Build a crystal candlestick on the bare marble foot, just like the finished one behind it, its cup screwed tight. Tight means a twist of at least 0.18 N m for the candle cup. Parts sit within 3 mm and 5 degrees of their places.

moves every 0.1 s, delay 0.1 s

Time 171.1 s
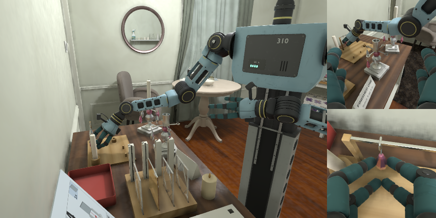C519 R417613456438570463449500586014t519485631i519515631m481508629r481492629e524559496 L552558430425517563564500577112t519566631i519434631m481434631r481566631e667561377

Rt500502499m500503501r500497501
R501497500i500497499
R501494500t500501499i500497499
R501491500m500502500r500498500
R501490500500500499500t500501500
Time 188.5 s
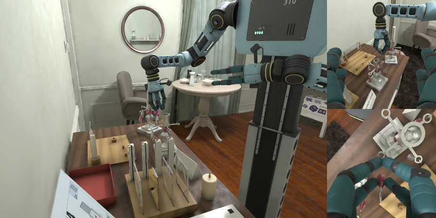C519 R492577484519597488453499412000t519495631i519508631m481512631r481487631e540518536 L552528431425518563564500576112t519566631i519434631m481434631r481566631e667531377

R506523517500552499500
R506523516500549499500
R506527513500542499500
R505534509500532499500
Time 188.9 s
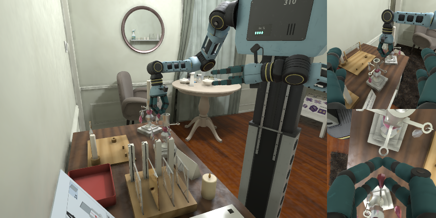C519 R493584489512597479412500452000t519495631i519508631m481512631r481487631e554524534 L552528431425518563564500576112t519566631i519434631m481434631r481566631e667531377

R504536503500520500500
R504534496
R504526488500504501500
R506515481
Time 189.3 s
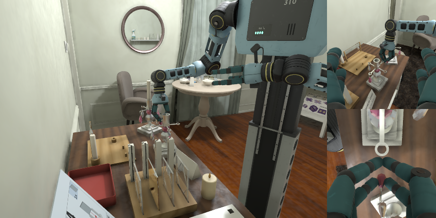C519 R494596490507597477403501474000t519495631i519508631m481512631r481487631e560528530 L552528431425518563564500577112t519566631i519434631m481434631r481566631e667531377

R507504476
R507496474
R506493479
R504494487
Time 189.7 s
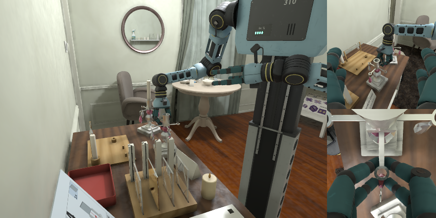C519 R496598483506597477403500474000t519495631i519508631m481512631r481487631e560530527 L552528430425517563564500577112t519566631i519434631m481434631r481566631e667531377

hold
hold
hold
R501499499500500499500
R500498497
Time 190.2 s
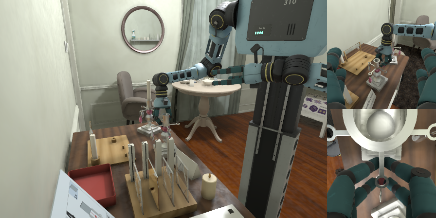C519 R496597481506597477403500474000t519495631i519508631m481512631r481487631e560531526 L552528431425517563564500577112t519566631i519434631m481434631r481566631e667531377

R501498495
R502499493
R502501495
R502503497
